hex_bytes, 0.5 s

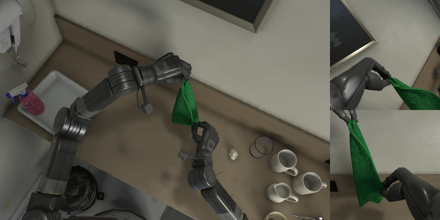R 183 1033 378, -28 67 69, 65 -39 65, 0, tips 16 37 125, 25 48 125, 8 49 127, -10 43 56, -22 42 51. L 117 824 469, 55 79 26, -72 61 -34, 0, tips 16 -37 126, 26 -50 126, 8 -52 127, -10 -42 56, -22 -42 51. Camera 1258, 6 92 39, 100 -6 0

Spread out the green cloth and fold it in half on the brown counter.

99CB8178A7D25424FEFFF8008008008008008008008008008008008008008008003489D28257D265F5EEFFF800800800800800800800800800800800800800800800
